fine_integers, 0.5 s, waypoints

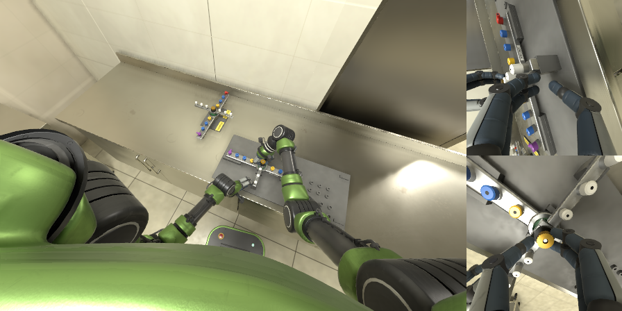R 537 -41 101, 3 -4 -100, 57 -82 5, 23, tips 0 -24 146, 12 18 148, -12 15 147. L 405 16 65, 56 -55 -62, -44 43 -79, 13, tips 0 16 145, 12 -14 146, -12 -14 146. Base. Camera 97 16 941, 46 12 -88, 24 -97 0
53730,-4078,10076,29575,9181,308,2346,0,-2393,14570,1152,1824,14778,-1151,1503,14736,40493,1606,6455,-9876,23556,-11472,1319,0,1586,14506,1152,-1443,14650,-1151,-1443,14650,0,0,0

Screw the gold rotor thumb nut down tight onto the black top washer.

53794,-4027,10059,30782,3448,82,26,0,-275,13812,1152,-110,14090,-1152,-105,14061,40463,1587,6471,-9873,23555,-11478,1340,0,1611,14514,1152,-1476,14661,-1152,-1476,14661,0,10,6
